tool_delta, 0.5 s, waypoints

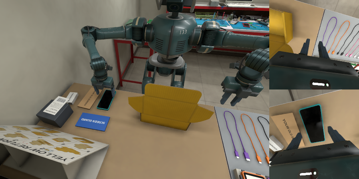R -188 549 518, -1 100 0, 98 1 -20, 90. L 397 434 347, 1 100 1, 97 0 -26, 30. Base. Camera 606, -2 71 71, 100 2 0

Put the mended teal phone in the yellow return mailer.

R499502545 L501501500 B500500500
